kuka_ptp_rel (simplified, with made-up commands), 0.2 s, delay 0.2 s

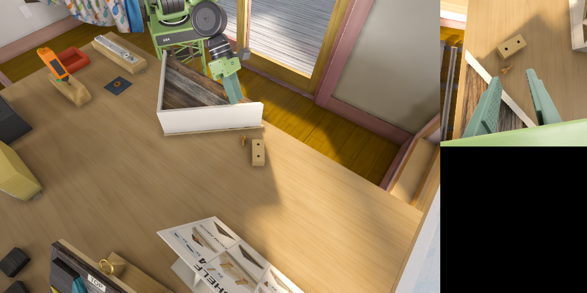R joints -7 30 115 117 7 15, 884 125 162, 59 18 -79, 71 -58 40, 38. Torso joints 615. Base. Camera 1398 -25 703, -55 9 -83, 23 97 -5

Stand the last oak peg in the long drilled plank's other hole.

PTP_REL {A1 -2.51, A2 3.21, A3 -6.41, A4 5.29, A5 -14.01, A6 -9.27}
GRIP(65.2)
